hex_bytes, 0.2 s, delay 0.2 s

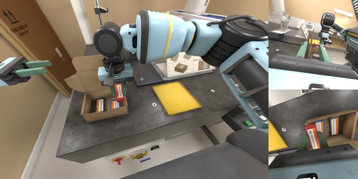R -63 286 257, 0 100 -1, -97 0 -23, 33. L -330 177 288, 97 0 24, 24 0 -97, 40. Base. Head -14 46. Camera 398, 0 72 70, 100 0 0

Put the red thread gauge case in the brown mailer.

7889E88B3800800800FF9800800800800800800A3A800800800800800
